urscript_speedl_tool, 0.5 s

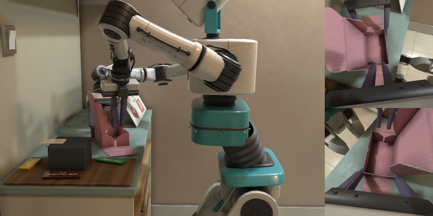R -223 393 1476, 16 89 -43, -93 0 -35, 103. L -162 321 1338, -10 97 23, 93 0 38, 20. Base. Camera 412, 0 19 98, 100 -1 0

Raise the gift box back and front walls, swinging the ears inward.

speedl(in_tool([0.000, 0.000, 0.001, 0.00, 0.00, 0.00]), a=5) # right
rq_move(60) # right
speedl(in_tool([0.039, -0.004, -0.213, -0.01, -0.04, 0.01]), a=5) # left
rq_move(143) # left
set_base([0.000, 0.000, 0.000])
